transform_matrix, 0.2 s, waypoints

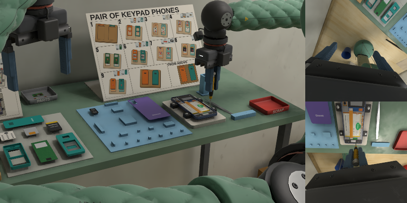R 525 -252 115, -1 -1 -100, -14 -99 1, 15. L 550 328 302, 0 0 -100, 0 -100 0, 110. Camera -111 798 604, 58 -71 -41, -77 -64 3
right matrix: 0.990 -0.140 -0.010 0.525 -0.140 -0.990 -0.005 -0.252 -0.009 0.006 -1.000 0.115; gripper: 0.015
left matrix: 1.000 0.001 -0.002 0.550 0.001 -1.000 0.001 0.328 -0.002 -0.001 -1.000 0.302; gripper: 0.110

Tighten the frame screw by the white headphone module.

right matrix: 0.940 0.341 -0.008 0.524 0.341 -0.940 -0.010 -0.254 -0.010 0.006 -1.000 0.114; gripper: 0.000
left matrix: 1.000 0.001 -0.001 0.550 0.001 -1.000 0.001 0.328 -0.001 -0.001 -1.000 0.302
